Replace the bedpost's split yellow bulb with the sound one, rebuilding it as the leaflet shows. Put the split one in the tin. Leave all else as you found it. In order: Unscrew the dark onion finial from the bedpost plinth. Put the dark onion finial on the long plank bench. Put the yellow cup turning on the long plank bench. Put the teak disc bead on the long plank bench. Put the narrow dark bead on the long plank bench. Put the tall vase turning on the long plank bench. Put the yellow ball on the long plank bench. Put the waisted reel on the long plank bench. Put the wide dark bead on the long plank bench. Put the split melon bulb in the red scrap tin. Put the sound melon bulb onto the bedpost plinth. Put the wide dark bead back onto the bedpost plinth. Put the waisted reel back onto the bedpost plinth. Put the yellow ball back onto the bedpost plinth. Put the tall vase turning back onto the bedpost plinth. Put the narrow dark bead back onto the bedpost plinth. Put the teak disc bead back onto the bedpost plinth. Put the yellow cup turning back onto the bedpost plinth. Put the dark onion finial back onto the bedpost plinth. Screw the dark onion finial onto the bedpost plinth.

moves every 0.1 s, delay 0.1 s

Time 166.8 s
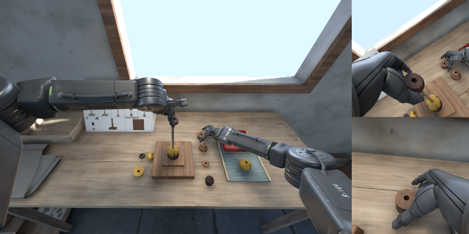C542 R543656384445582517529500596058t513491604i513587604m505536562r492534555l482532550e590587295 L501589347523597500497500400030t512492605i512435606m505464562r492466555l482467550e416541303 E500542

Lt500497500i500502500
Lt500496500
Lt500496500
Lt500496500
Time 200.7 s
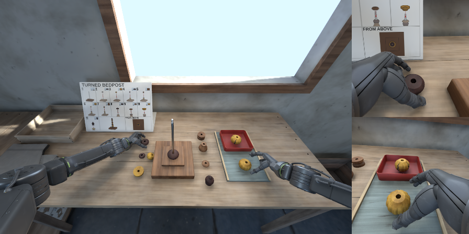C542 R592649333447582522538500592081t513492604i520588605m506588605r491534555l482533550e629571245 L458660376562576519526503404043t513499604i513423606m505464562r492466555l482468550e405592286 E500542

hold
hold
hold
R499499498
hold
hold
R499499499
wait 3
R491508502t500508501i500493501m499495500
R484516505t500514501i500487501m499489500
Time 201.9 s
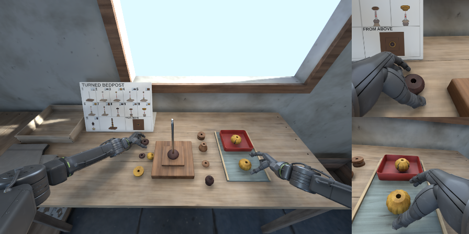C542 R592649334447582522538500592080t513493604i520586605m506587605r491534555l482533550e629572245 L458660376562576519526503404043t513499604i513423606m505464562r492466555l482468550e405592286 E500542

R483519506t500513500i500487500m500488500
R488517504t500510500i500490500m500488500
R493511502t500510500i500490500m500488500
Rt500507500i500494500m500489500
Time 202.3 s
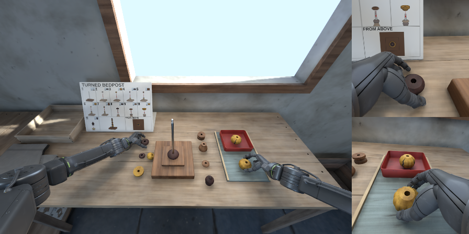C542 R587655336447582522538500592052t513507605i520571606m505571606r491534555l482533550e627578247 L458660376562576519526503404043t513499604i513423606m505464562r492466555l482468550e406592286 E500542

Ri500500499m500500499
Rt500514499i499497500m500499499r500500498l500500499
Rt501521498i499493500m500495499l501500498
Rt501520497i499491500m500492499r500500497
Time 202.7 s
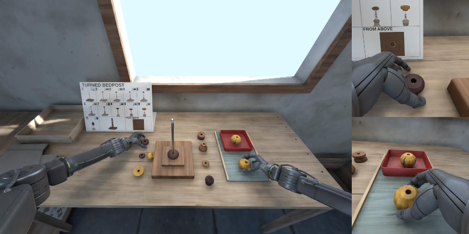C542 R587655336447582522538500592050t513510605i520572605m505572605r491534554l482533549e627579247 L458660376562576519526503404043t513499604i513423606m505464562r492466555l482468550e406592287 E500542

Ri499489499m500491499l501500498
R500500499r500500498l500500498
R500495499r500500498l500500498
R500486499r500500498l500500498
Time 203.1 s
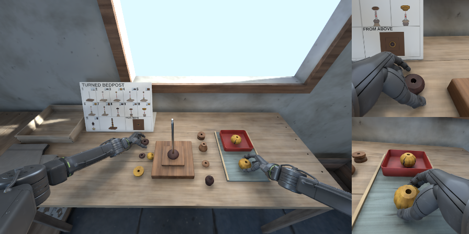C542 R587655336447582522538500592050t513509605i520572605m505572605r492534551l482533546e627578247 L458660376562576519526503404043t513499604i513423606m505464562r492466555l482468550e406592286 E500542

R499470499
R498453499r500500498l500501498
R493440499
R485434500
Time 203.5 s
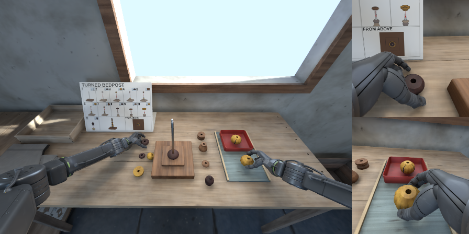C542 R586640336447582522539500592050t513509604i520572605m505572605r492534549l482534544e629570246 L458660376562576519526503404043t513499604i513423606m505464562r492466555l482468550e405592286 E500542

R475436502500497501500r500501498l500501499
R464440505500492501500
R455445507500489500500
R449450508500488500500
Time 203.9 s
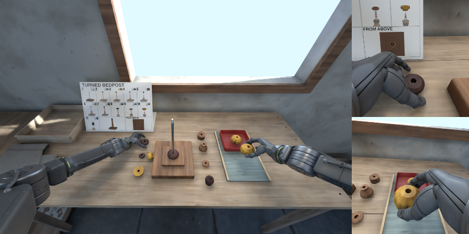C542 R575620338446582518532500595049t513510604i520572605m505572605r492535548l482535543e630564246 L458660376562576519526503404043t513499604i513423606m505464562r492466555l482468550e405592286 E500542

R446452509500488500500
R444453509500488501500e491510532
R444453509501488501500e488510537
R444454508501489500500e484511542
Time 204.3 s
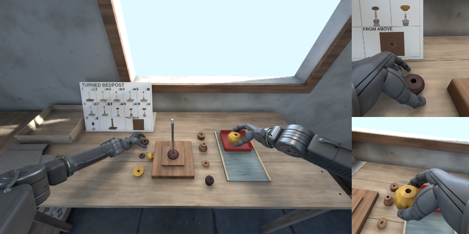C542 R557605341443582511519500598049t512510604i520572605m505572605r492535547l482535543e628567255 L458660376562576519526503404043t513499604i513423606m505464562r492466555l482468550e406592286 E500542

R444454509501488500500
R444454509500485500500
R444456509500484500500
R442458508500487500500
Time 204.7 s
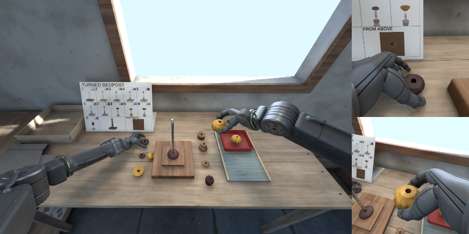C542 R538590345443582502503500600049t512510604i520572605m505572605r492535547l482535543e621570270 L458660376562576519526503404043t513499604i513423606m505464562r492466555l482468550e405592286 E500542

R440462506
R438467504500496500500
R442475502e461496544
R453484500
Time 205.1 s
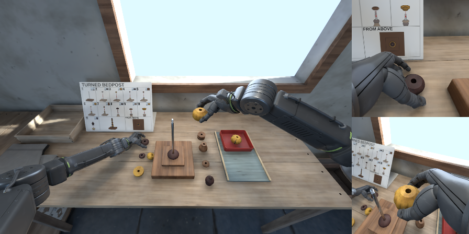C542 R521581346443582498498501600049t512510604i520572605m505572605r492535547l482535543e609570287 L458660375562576519526503404043t513499604i513423606m505464562r492466555l482468550e406592286 E500542

R468491499501500501500
hold
hold
hold
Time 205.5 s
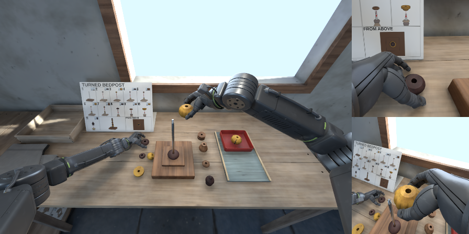C542 R513579347442582499498500600049t512510604i520572605m505572605r492535547l482535543e603570292 L458660375562576519526503404043t513499604i513423606m505464562r492466555l482468550e406592286 E500542

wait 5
R501500499
hold
hold
hold
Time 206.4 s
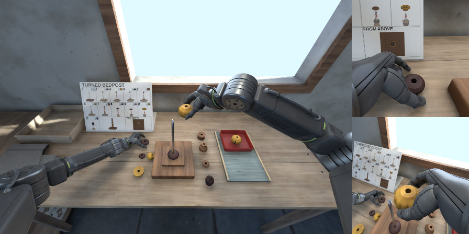C542 R513579347442582499498500600049t512510604i520572605m505572605r492535547l482535543e603570292 L458660375562576519526503404043t513499604i513423606m505464562r492466555l482468550e406592286 E500542

R487500498501500501500
R474501498503500502500t503519498r500501499l500500499
R465504498
R466506498
R476507498
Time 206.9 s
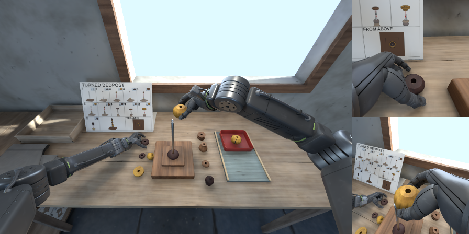C542 R504581347441581501498498600049t514509605i520572605m505571605r492536547l481535542e597572296 L458660375562576519526503404043t513499604i513423606m505464562r492466555l482468550e406592286 E500542

R488508498
R496509498
R500510498t500519497r500501500
R501512499
